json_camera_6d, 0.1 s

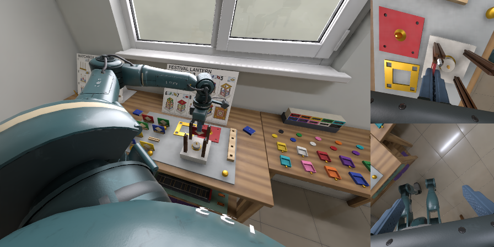R 386 124 86, 0 74 67, 66 50 -56, 110. L 64 22 587, 0 74 67, -31 63 -71, 2. Base. Head 48 42. Camera 532, 0 -74 -67
{"right": {"position": [0.386, 0.124, 0.086], "rotation": [0.748, -0.444, 0.494, 0.664, 0.500, -0.556], "gripper": 0.110}, "left": {"position": [0.064, 0.022, 0.587], "rotation": [0.949, 0.212, -0.231, -0.314, 0.633, -0.708], "gripper": 0.002}, "base": [0.000, 0.000, 0.000], "head": [0.845, 0.732]}

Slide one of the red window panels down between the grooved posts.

{"right": {"position": [0.386, 0.124, 0.086], "rotation": [0.748, -0.443, 0.494, 0.664, 0.500, -0.556], "gripper": 0.110}, "left": {"position": [0.065, 0.041, 0.605], "rotation": [0.949, 0.210, -0.233, -0.314, 0.635, -0.706], "gripper": 0.000}, "base": [0.000, 0.000, 0.000], "head": [0.845, 0.732]}
